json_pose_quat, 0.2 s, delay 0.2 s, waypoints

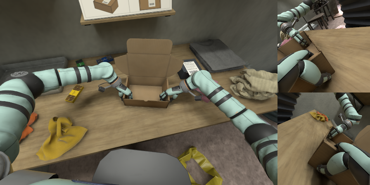R 449 -111 826, -20 16 -97, 3 99 16, 15, tips 12 32 104, 17 59 105, 3 61 104. L 434 117 817, -26 2 -97, 7 100 0, 3, tips 12 -29 104, 17 -45 104, 4 -44 104. Base. Head 6 49. Camera 126 8 1373, 56 6 -83, 10 -100 -1
{"right": {"position": [0.449, -0.111, 0.826], "rotation": [0.103, -0.007, -0.991, -0.080], "gripper": 0.015, "thumb": [0.012, 0.032, 0.104], "index": [0.017, 0.059, 0.105], "middle": [0.003, 0.061, 0.104]}, "left": {"position": [0.434, 0.117, 0.817], "rotation": [0.130, -0.036, -0.991, -0.006], "gripper": 0.003, "thumb": [0.012, -0.029, 0.104], "index": [0.017, -0.045, 0.104], "middle": [0.004, -0.044, 0.104]}, "base": [0.000, 0.000, 0.000], "head": [0.099, 0.861]}

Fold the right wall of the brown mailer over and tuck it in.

{"right": {"position": [0.449, -0.111, 0.825], "rotation": [0.106, -0.005, -0.993, -0.058], "gripper": 0.001, "thumb": [0.016, 0.058, 0.092], "index": [0.017, 0.045, 0.101], "middle": [0.003, 0.056, 0.103]}, "left": {"position": [0.433, 0.117, 0.815], "rotation": [0.133, -0.036, -0.990, -0.006], "gripper": 0.000, "thumb": [0.016, -0.056, 0.090], "index": [0.016, -0.035, 0.099], "middle": [0.004, -0.039, 0.102]}, "base": [0.000, 0.000, -0.001], "head": [0.101, 0.859]}
